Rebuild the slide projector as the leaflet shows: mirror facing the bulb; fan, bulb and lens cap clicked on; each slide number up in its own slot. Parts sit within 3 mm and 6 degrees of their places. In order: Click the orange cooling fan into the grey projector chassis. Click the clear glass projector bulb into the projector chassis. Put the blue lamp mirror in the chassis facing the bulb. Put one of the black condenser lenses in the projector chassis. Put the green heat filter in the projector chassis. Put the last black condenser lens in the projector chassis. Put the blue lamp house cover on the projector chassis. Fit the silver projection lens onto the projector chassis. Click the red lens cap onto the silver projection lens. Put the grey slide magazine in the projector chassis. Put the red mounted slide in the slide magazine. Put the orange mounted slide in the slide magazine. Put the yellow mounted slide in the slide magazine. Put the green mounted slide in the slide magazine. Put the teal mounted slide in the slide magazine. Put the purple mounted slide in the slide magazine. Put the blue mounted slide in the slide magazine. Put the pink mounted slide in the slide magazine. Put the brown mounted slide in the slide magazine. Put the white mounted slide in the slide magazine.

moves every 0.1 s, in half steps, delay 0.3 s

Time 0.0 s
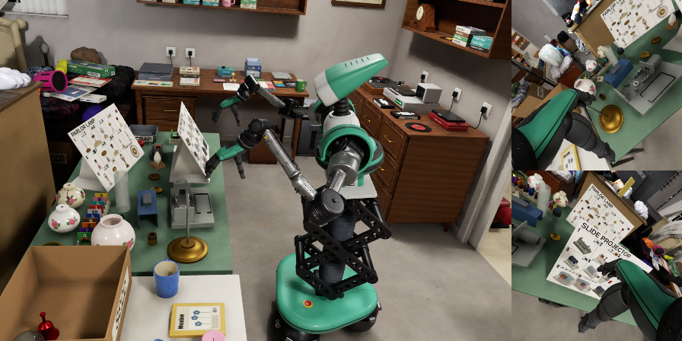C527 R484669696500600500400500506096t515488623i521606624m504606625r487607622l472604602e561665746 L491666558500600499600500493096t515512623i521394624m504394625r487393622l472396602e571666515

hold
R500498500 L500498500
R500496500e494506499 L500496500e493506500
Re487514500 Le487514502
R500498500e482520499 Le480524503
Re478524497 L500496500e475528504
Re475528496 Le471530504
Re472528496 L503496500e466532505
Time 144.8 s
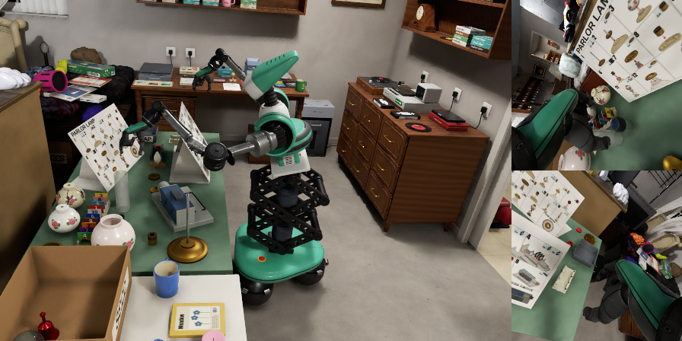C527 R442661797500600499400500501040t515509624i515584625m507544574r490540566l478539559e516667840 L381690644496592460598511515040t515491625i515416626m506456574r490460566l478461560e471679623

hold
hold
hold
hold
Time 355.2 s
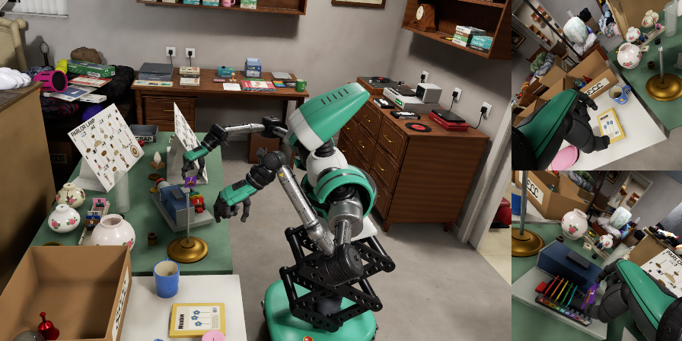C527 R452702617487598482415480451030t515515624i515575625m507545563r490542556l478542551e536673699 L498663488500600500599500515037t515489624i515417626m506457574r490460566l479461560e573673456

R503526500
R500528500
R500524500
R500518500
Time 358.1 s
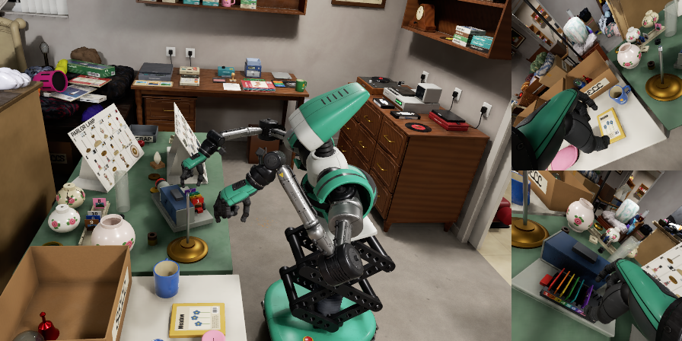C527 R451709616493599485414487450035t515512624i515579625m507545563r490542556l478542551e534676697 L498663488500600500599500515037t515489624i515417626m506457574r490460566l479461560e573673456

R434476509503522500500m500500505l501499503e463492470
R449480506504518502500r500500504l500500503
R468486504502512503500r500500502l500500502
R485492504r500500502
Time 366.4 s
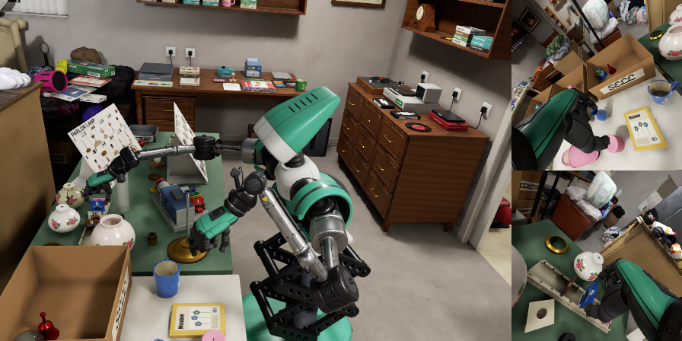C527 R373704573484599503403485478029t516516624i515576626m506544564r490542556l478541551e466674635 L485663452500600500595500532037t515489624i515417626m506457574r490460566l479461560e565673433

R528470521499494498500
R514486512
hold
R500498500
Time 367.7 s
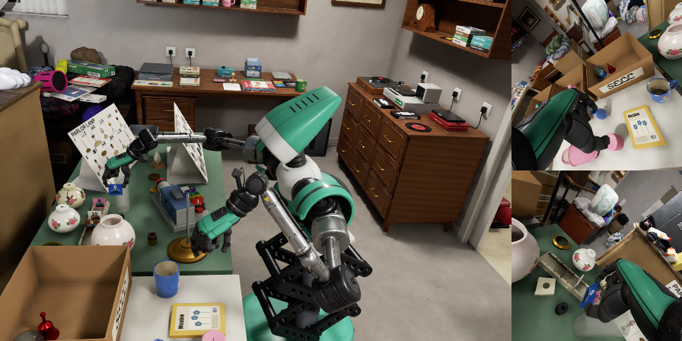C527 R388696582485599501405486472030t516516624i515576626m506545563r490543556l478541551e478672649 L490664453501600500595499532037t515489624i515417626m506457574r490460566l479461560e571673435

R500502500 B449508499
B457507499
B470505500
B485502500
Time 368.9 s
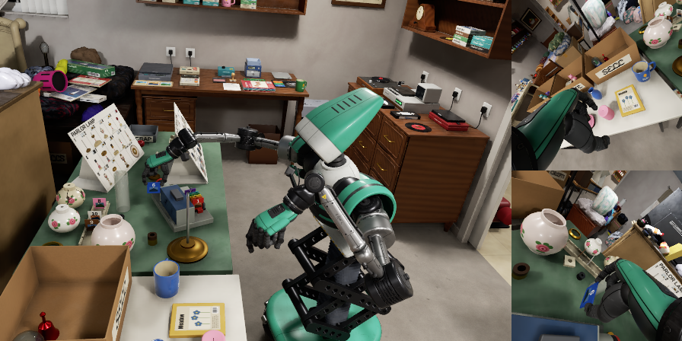C527 R420694588484599501405484472030t516516624i515576626m506545563r490543556l478541551e508671654 L522663458500600500595500531037t515489624i515417626m506457574r490460566l479461560e601673439

hold
hold
R513492510500498500500
R526486525498496501500
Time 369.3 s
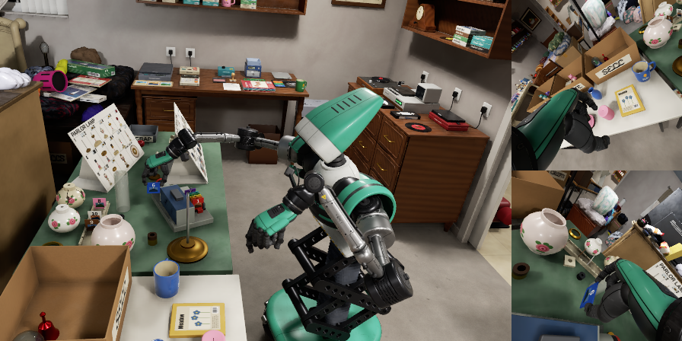C527 R420694588484599501405485472030t516516624i515576626m506545563r490543556l478541551e508672654 L521663458500600500595500531037t515489624i515417626m506457574r490460566l479461560e601673439

R545478546498494501500
R560478560497490500500
R571488564494486499500
R577502565494482499500
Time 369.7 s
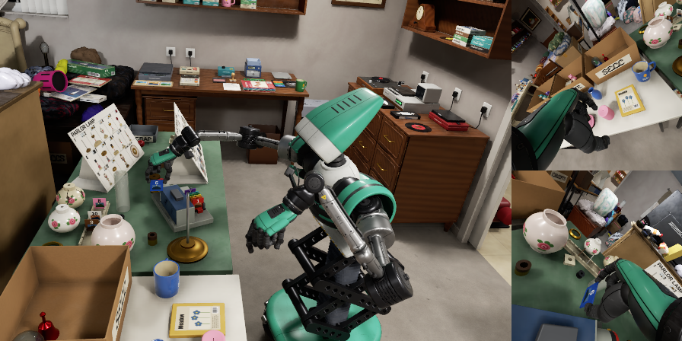C527 R425692593483599500406484470030t516516624i515576626m506545563r490543556l478541551e512671661 L521663458500600500595500531037t515489624i515417626m506457574r490460566l479461560e601673439

R578516564494480499500
R577528559493478500500
R569536545494482499500
R558540534496486501500
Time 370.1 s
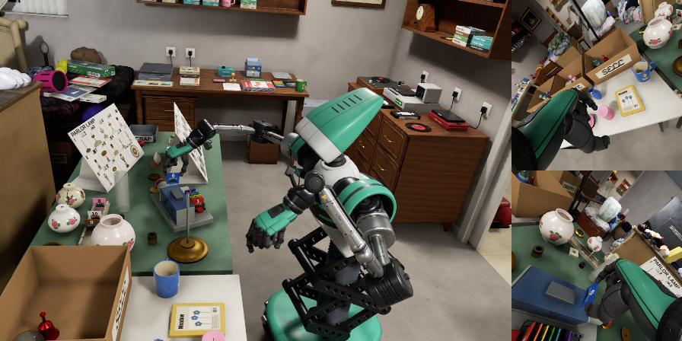C527 R440692606482598494410482460030t516516624i515576626m506545563r490543556l478541551e529669677 L521663458500600500595500531037t515489624i515417626m506457574r490460566l479461560e601673439

R540536520497492500500
R524528509499496498500
R511516502
R503506500
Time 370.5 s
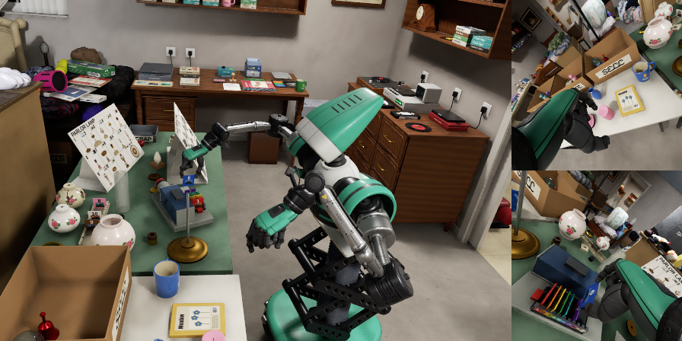C527 R452700614482598490415479451030t516516624i515576626m506545563r490543556l478541551e545665686 L521663458500600500595500531037t515489624i515417626m506457574r490460566l479461560e601673439

R501498502499500498500
R501498502
hold
hold
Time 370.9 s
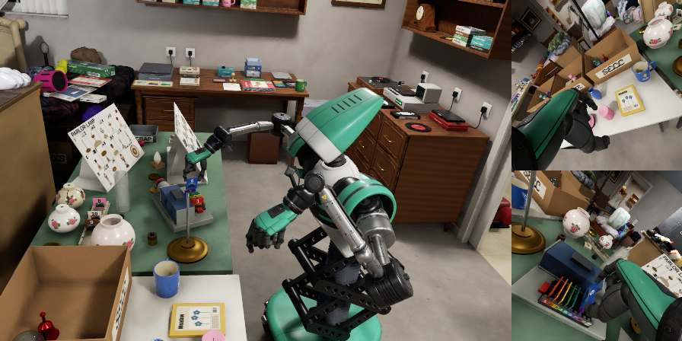C527 R454702614483598489415480451030t516516624i515576626m506545563r490543556l478541551e547664687 L521663458500600500595500531037t515489624i515417626m506457574r490460566l479461560e601673439

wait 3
R500506500498500507500
R502512499497498512500
R504520499
R504528499
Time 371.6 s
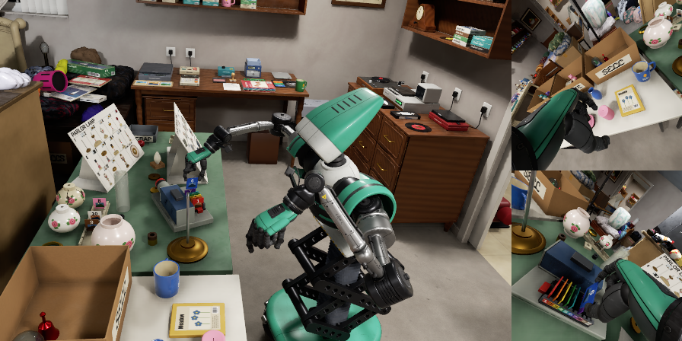C527 R454702614482598489415479451030t516516624i515576626m506545563r490543556l478541551e547664687 L521663458500600500595500531037t515489624i515417626m506457574r490460566l479461560e601673439

R500528500
R498522501498500501500
R500518500
R501514502
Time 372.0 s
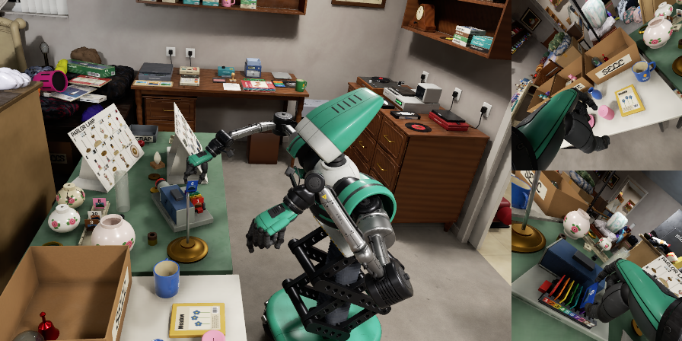C527 R454707614478597488417475450030t516516624i515576626m506545563r490543556l478541551e549664687 L521663458500600500595500531037t515489624i515417626m506457574r490460566l479461560e601673439

R504506502
R505504504
R503506500502500496500
R498510497504500492500
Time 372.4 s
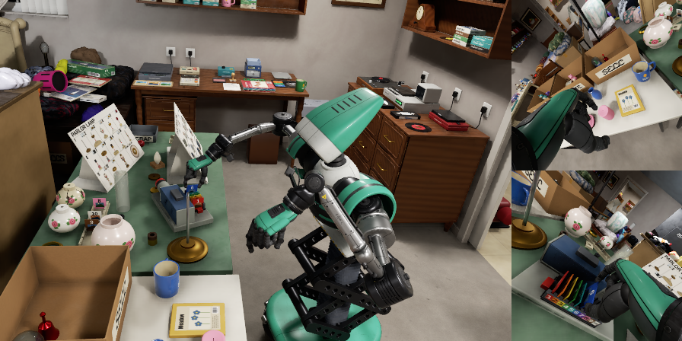C527 R454710614477597487417474450030t516516624i515576626m506545563r490543556l478541551e549664688 L521663458500600500595500531037t515489624i515417626m506457574r490460566l479461560e601673439

R492514496507500490500
R492518496508500487500
R495518496506500488500
R498516497504500492500
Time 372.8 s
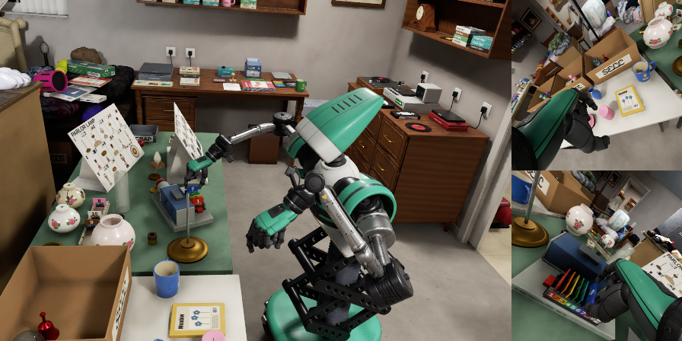C527 R454712614481598489416478450029t516516624i515577626m506545563r490543556l478541551e547665687 L521663458500600500595500531037t515489624i515417626m506457574r490460566l479461560e601673439

R497512500505500496500
R499508498
R500504500
hold
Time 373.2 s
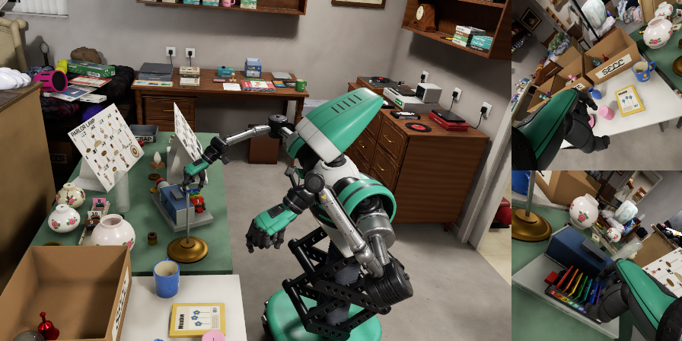C527 R453716613488599493415486449029t516516624i515576626m506545563r490543556l478541551e543667685 L521663458500600500595500531037t515489624i515417626m506457574r490460566l479461560e601673439

hold
hold
Rt500506499i501494499
Rt501500500i500499500
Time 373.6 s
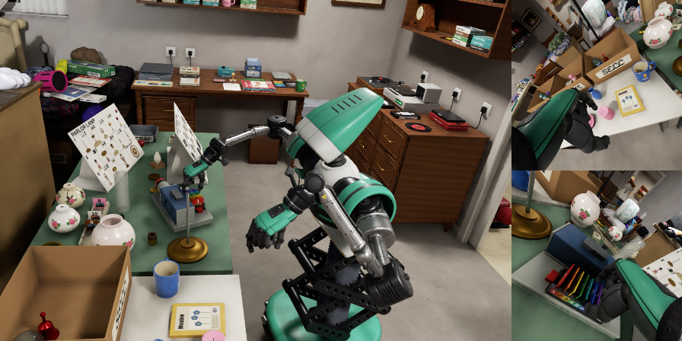C527 R453717613488599494415487449029t516516624i515576626m506545563r490543556l478541551e542667685 L521663458500600500595500531037t515489624i515417626m506457574r490460566l479461560e601673439

Rt500499500i500501500
Rt500499500i500502500
Rt500498500i500502500
Ri500502500
hold
Rt499500500m500499505r500498503l500500503
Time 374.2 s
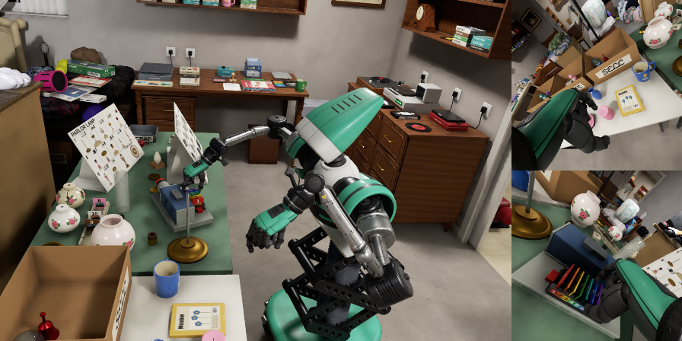C527 R453717613488599494415487449032t516515624i515578626m506545563r490543556l478541551e542667685 L521663458500600500595500531037t515489624i515417626m506457574r490460566l479461560e601673439

R503488500m500500506r500499503l500499503
R503470500m500500506r500498506l501498506
R500448500m500500506r500499503l500499504
R500430500m500499505l500500503
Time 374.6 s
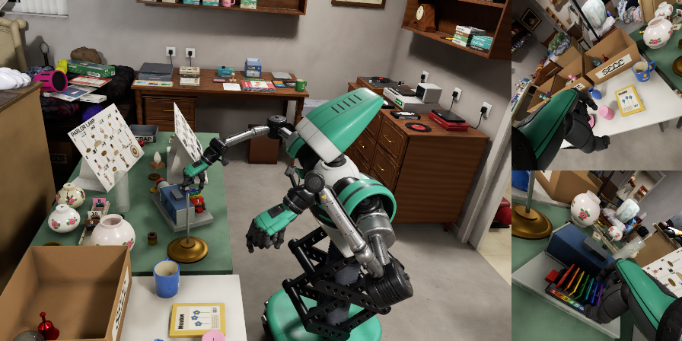C527 R453717613488599494415487449034t516513624i515580626m506544566r490542558l478541552e543667685 L521663458500600500595500531037t515489624i515417626m506457574r490460566l479461560e601673439

R500430500t500496500i500503500r500500502l500500502
R500448500
R499470498t500497500i500503500m500500501r500500502
Rr500500502l501500501
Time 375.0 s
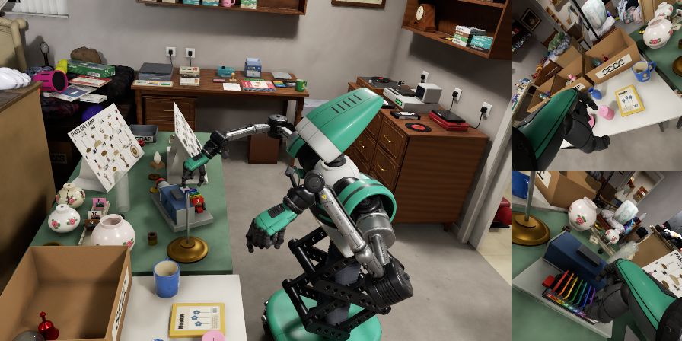C527 R453707613488599494415487449034t515513624i515580626m506544572r490541562l478540557e543666685 L521663458500600500595500531037t515489624i515417626m506457574r490460566l479461560e601673439

R500496500
hold
Rr500499501
B502500500
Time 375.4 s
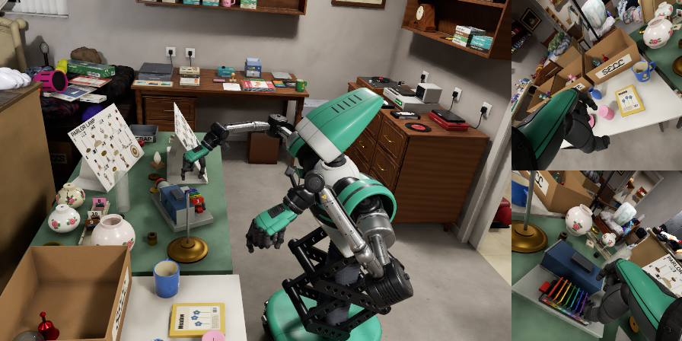C527 R453699613488599494415487449039t515510624i515584626m506544574r490541565l479539559e542666685 L521663458500600500595500531037t515489624i515417626m506457574r490460566l479461560e601673439

B507499500
B514498500
B521497500
B528496501
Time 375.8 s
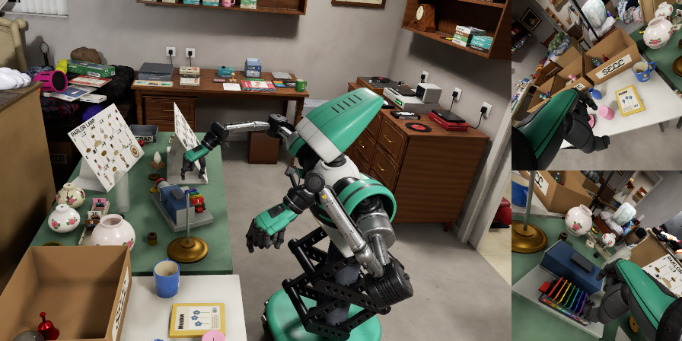C527 R453699613488599494415487449039t515510624i515584626m506544574r490540566l479540559e542666685 L521663458500600500595500531037t515489624i515417626m506457574r490460566l479461560e600673439

B533495501
B535495500
B537495500
B537495501
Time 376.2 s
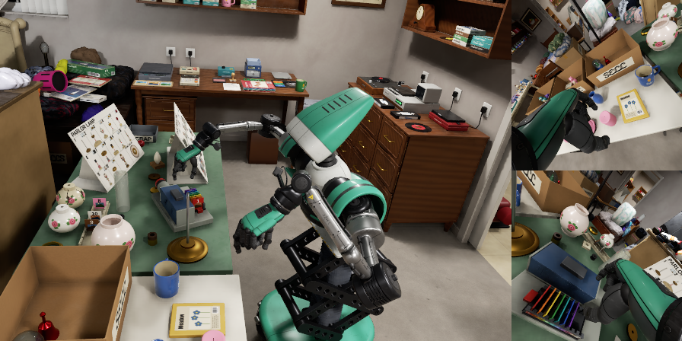C527 R441699611488599494415487449039t515510624i515584626m506544574r490540566l479540559e530666683 L509663456500600500595500532037t515489624i515417626m506457574r490460566l479461560e589673437

B536495501
B532495500
B527496500
B521497500
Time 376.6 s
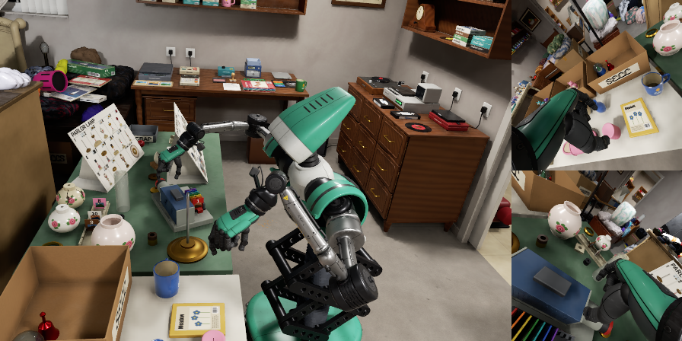C527 R425700608488599494415487449039t515510624i515584626m506544574r490540566l479540559e514666680 L494663453500600500595500532037t515489624i515417626m506457574r490460566l479461560e573673435

B514498500
B507499500
hold
hold
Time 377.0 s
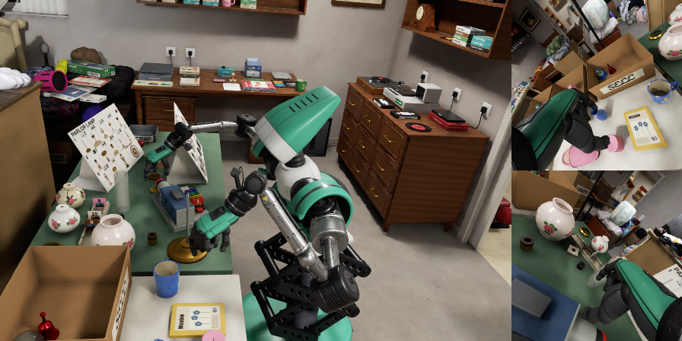C527 R416700606488599494415487449039t515510624i515584626m506544574r490540566l479540559e505666678 L484663452500600500595500532037t515489624i515417626m506457574r490460566l479461560e564673433

hold
hold
R486500485504504502500
R473500468511508504500
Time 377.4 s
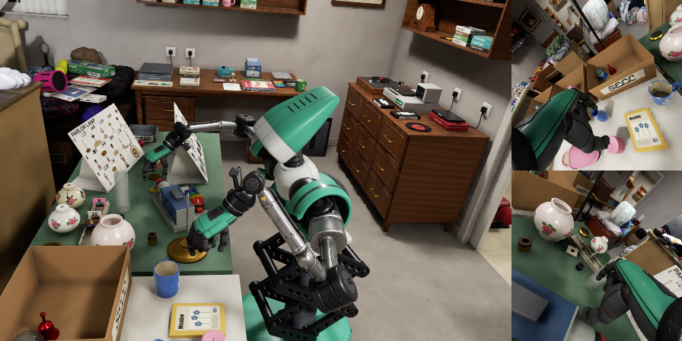C527 R416699606488599494415487449039t515510624i515584626m506544574r490540566l479540559e504666678 L484663452500600500595500532037t515489624i515417626m506457574r490460566l479461560e564673433

R454500445519512506500
R439502428523516508500
R427506423526520511500
R423510428528520511500
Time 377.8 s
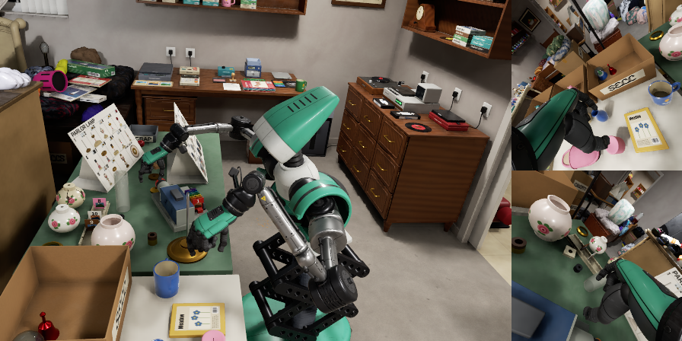C527 R410700600486599502413489452039t515510624i515584626m506544574r490540566l479540559e495670673 L484663452500600500595500532037t515489624i515417626m506457574r490460566l479461560e564673433

R419516439530520513500e415514394
R411522452530520513500e431506395
R406530471530520513500e444504399
R404536489528520511500
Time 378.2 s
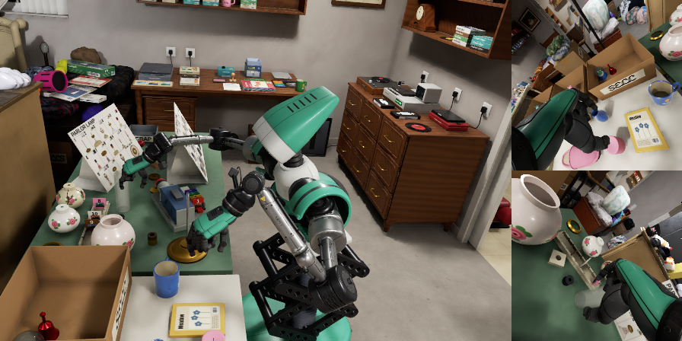C527 R394702586482596523407491463039t515510624i515584626m506544574r490540566l479540559e474676652 L484663452500600500595500532037t515489624i515417626m506457574r490460566l479461560e564673433

R404536512527518512500
R411534532527518512500
R430530550526516511500
R450524557523514510500
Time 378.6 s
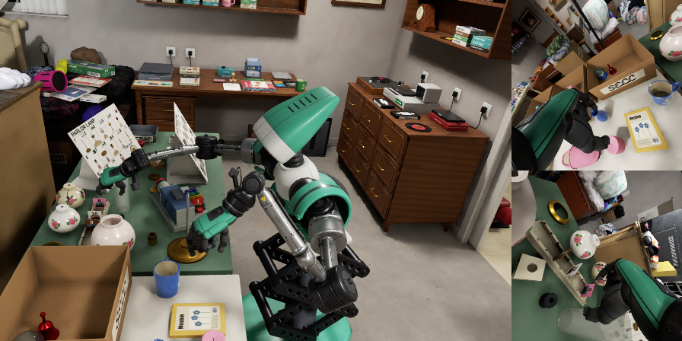C527 R374709584481588544403491475039t515510624i515584626m506544574r490540566l479540559e464677632 L484663451500600500595500532037t515489624i515417626m506457574r490460566l479461560e564673433

R468518551519510508500
R482510536512506506500
R493504520505504504500
hold
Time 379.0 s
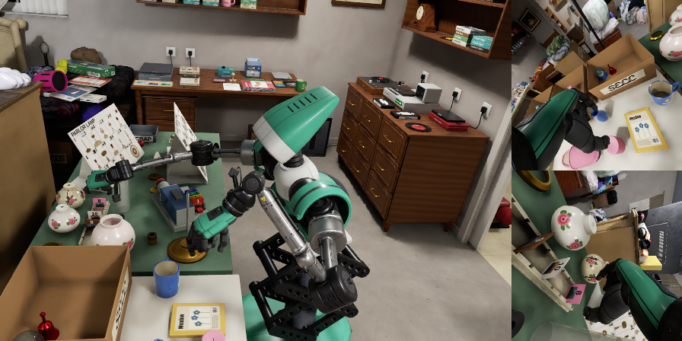C527 R362713595481578559402488484039t515510624i515584626m506544574r490540566l479540559e462678623 L484663452500600500595500532037t515489624i515417626m506457574r490460566l479461560e564673433

R500500503
hold
hold
hold
hold
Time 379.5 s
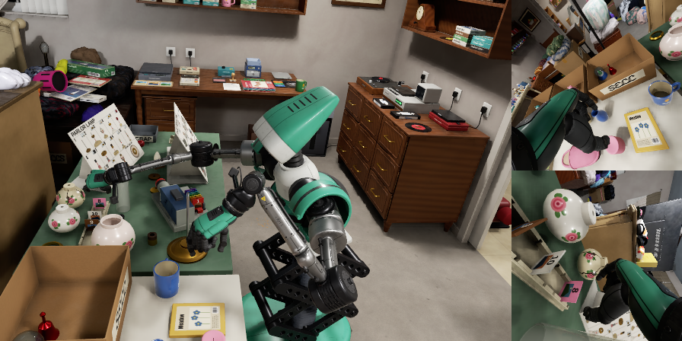C527 R361714597481577562402487486039t515510624i515584626m506544574r490540566l479540559e463678623 L484663452500600500595500532037t515489624i515417626m506457574r490460566l479461560e564673433

R502512496
R501526494
R502536496500498500500
R503538498
R502532499
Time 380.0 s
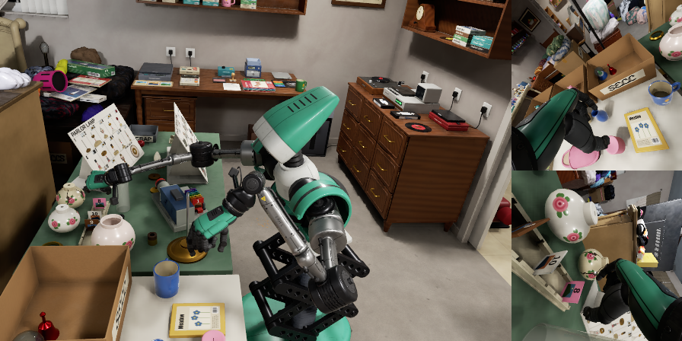C527 R361716597481577562402487486039t515510624i515584626m506544574r490540566l479540559e463679622 L484663452500600500595500532037t515489624i515417626m506457574r490460566l479461560e564673433

R500522500
R501512502
hold
hold
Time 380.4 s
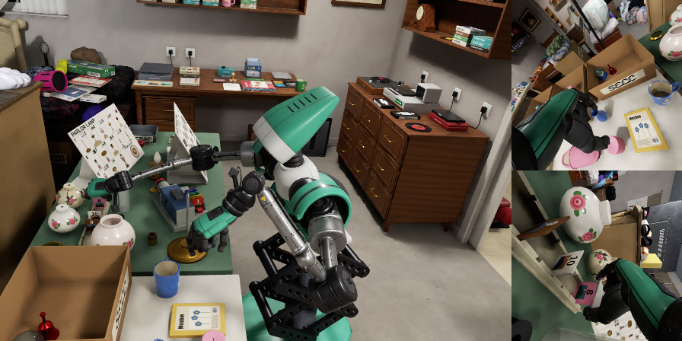C527 R361724596481577561402487485039t515510624i515584626m506544574r490540566l479540559e463682621 L484663452500600500595500532037t515489624i515417626m506457574r490460566l479461560e564673433

R500498500
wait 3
Rt500503500i500498500
Rt500505500i500495500
Rt500505500
Rt500504500i500495500
Rt500504500i500495500
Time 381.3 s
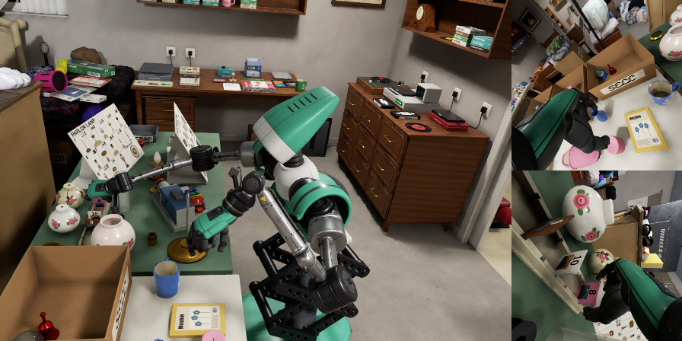C527 R361724596481577561402487485037t515511624i515583626m506544574r490540566l479540559e463683621 L484663452500600500595500532037t515489624i515417626m506457574r490460566l479461560e564673433

Ri500495500
Rt500501500i500498500
Rt501506500i501494499m500500498r500500499l500500499
Rt501511499i501490498m500500497r500500497l500500497
